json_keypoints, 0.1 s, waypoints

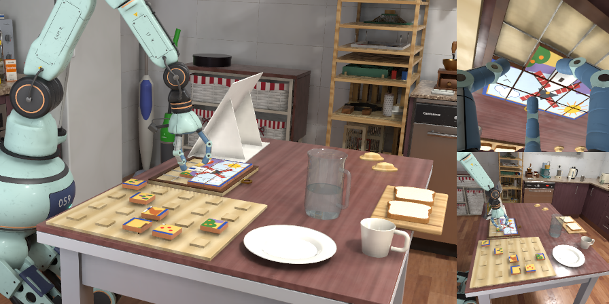R 389 89 63, 17 4 -99, 20 98 7, 65, tips 0 -41 147, 35 20 146, -35 20 147. Base. Camera 853 -1445 527, -22 94 -26, 97 23 4
{"arm": {"points": [368.8, 84.6, 181.7, 380.5, 47.5, 60.4, 397.4, 130.9, 66.5], "thumb": [0.0, -40.7, 146.8], "index": [35.4, 20.4, 146.1], "middle": [-35.2, 19.9, 146.6]}, "base": [0.0, 0.0, 0.000]}

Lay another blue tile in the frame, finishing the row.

{"arm": {"points": [420.3, -13.3, 204.3, 425.7, -49.7, 82.5, 447.0, 31.9, 88.3], "index": [35.6, 20.7, 146.1], "middle": [-35.6, 19.7, 146.6]}, "base": [-0.1, -0.3, 0.000]}
